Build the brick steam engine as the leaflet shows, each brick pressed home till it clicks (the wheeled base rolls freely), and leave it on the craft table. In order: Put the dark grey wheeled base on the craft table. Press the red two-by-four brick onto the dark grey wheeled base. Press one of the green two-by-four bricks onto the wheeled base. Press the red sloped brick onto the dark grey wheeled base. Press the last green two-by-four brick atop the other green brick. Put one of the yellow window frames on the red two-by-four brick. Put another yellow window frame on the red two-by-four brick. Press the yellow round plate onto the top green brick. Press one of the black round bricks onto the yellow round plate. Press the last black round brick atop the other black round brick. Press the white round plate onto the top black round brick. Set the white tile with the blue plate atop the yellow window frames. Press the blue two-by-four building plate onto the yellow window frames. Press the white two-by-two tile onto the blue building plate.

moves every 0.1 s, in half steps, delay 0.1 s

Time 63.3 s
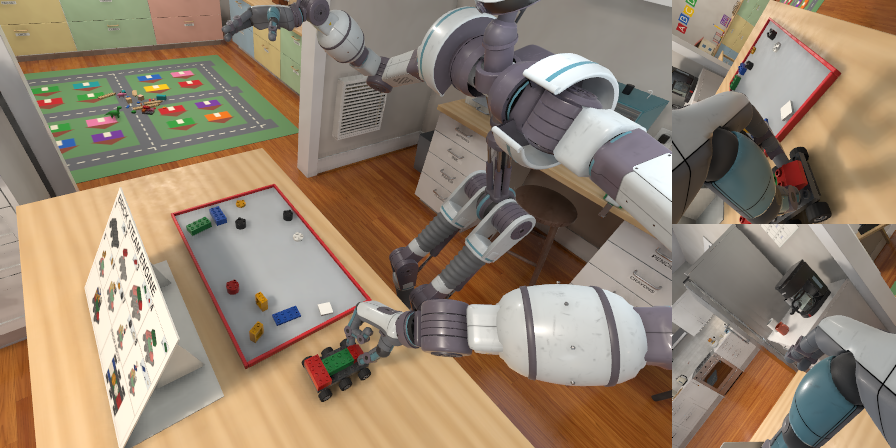C543 R447581534474525407404508528119t521486652i530630654m506630655e564636630 L535683347469593482556502417013t522465652i523420654m509444579e662583314

L500518500
L500522500502500500500
L500522500t503471491i505528490
hold
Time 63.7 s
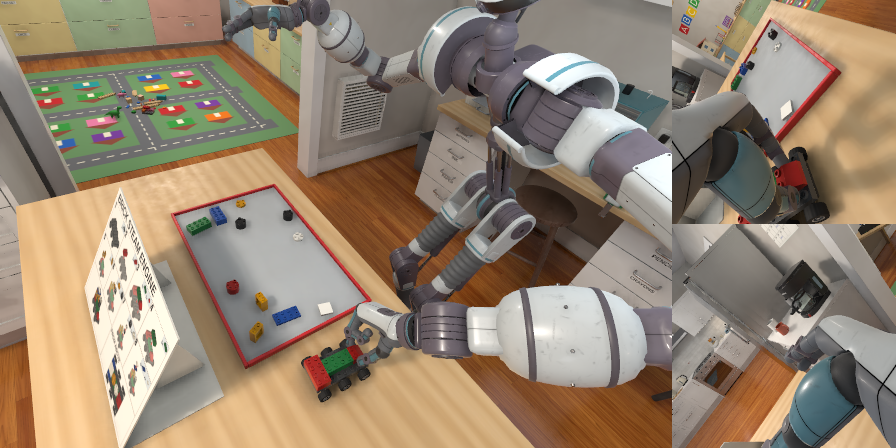C543 R448581534474525407404508528119t521486652i530630654m506630655e564636630 L535683346468593483556503417013t521465653i523420654m509444579e662583314

hold
hold
hold
hold
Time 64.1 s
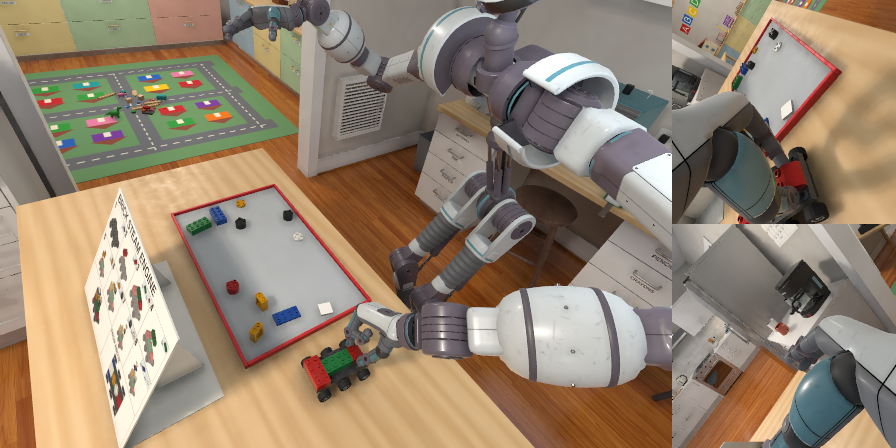C543 R448581534474525407404508528119t521486652i530630654m506630655e564636630 L535683346468593483556504417013t520465653i523420654m509444579e662583314

L500510500t503480494i503520494
L500500500t501494499i501506499
L500500500t500501500i500499500
L500500500
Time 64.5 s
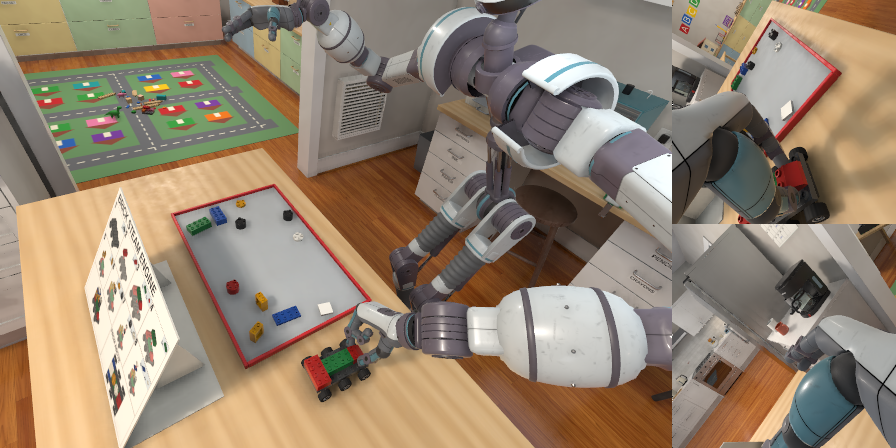C543 R447581534474525407404508528119t521486652i530630654m506630655e564636630 L535683346469593483556503417014t521466653i523419654m509444579e662583314

Lt500501500
Li500500499
L498498500t500503500i500498500
L498494500t500507500i499493500m500501505
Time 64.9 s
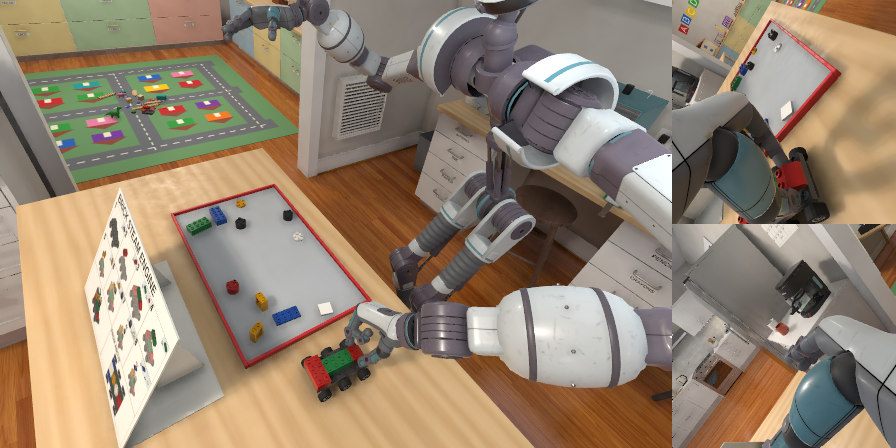C543 R447581534474525407404508528119t521486652i530630654m506630655e564635630 L535683346469594483556503417017t520468653i523417654m509444579e662583314

L498474502t501508500i499491500m500502509
L493456509t501505500i499494500m500502509
L465452532t501501500i500498500m500500507
L432462558500498500500m500500505
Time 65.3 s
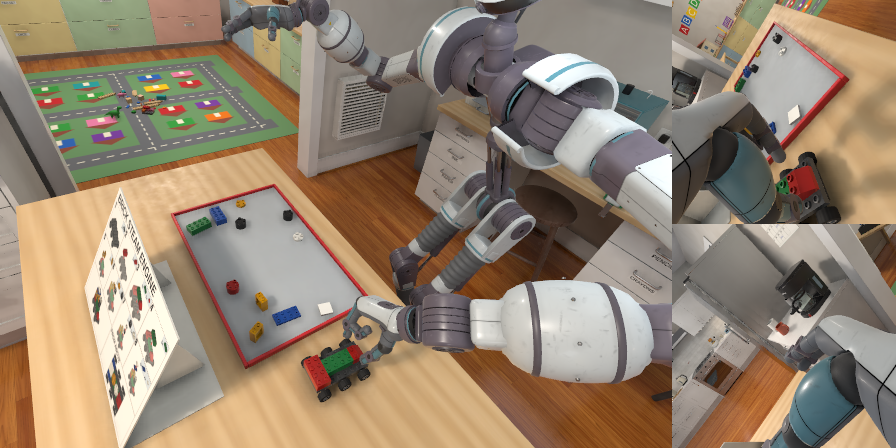C543 R447581534474525407404508528119t521486652i530630654m506630655e564636630 L534678347469594483556503417027t521475653i522409654m509446587e664583314

L408478579500496500500m500499504
L399490584500494500500
L399498588500494500500
L401500587500494502500m500500501
